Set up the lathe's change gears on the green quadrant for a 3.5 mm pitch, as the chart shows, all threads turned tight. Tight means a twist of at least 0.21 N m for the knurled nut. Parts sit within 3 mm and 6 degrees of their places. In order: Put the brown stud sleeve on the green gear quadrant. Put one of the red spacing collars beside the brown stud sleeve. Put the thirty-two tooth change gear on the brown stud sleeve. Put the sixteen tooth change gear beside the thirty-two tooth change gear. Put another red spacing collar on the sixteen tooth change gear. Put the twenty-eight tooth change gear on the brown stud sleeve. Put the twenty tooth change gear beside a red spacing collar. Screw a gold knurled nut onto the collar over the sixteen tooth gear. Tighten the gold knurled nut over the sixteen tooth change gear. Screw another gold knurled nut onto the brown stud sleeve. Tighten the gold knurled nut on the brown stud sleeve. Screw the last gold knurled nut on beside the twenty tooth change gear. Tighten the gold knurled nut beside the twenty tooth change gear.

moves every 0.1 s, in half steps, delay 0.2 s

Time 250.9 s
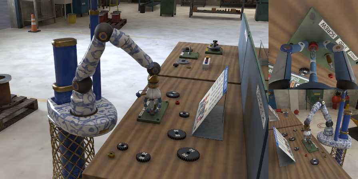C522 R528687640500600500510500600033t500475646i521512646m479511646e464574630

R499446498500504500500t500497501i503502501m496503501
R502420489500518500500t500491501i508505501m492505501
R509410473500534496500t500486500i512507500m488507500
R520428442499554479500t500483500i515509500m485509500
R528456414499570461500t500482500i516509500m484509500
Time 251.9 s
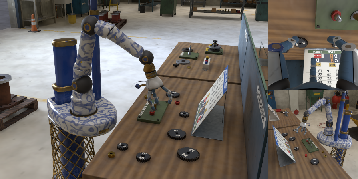C522 R537664616533594490573481566091t500446647i546526647m454527647e446567639

R534498408527590483500
R532500409529588482500
R532500409529590479500
R532500409529590479500
R534502408529588479500
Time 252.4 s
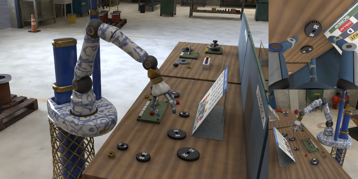C522 R546663590539590481589458485093t500446647i547527647m453527647e452570632

R534510405527588478500
R536520404525588477500
R537532401525584477500
R536544404525578477500
R529560422525568479500
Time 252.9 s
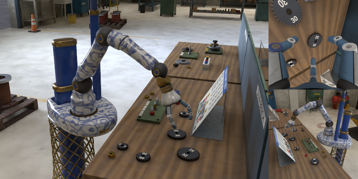C522 R555666565537589474537460416093t500446647i547527647m453527647e466578622

R520570449520554483500
R510562475513536487500
R504546491506522491500
R500526500502510496500
hold
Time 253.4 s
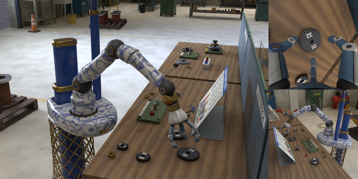C522 R561681549536589472486476404093t500446647i547527647m453527647e479591613

R500502500
hold
hold
hold
R516502488
R531504474500502500500
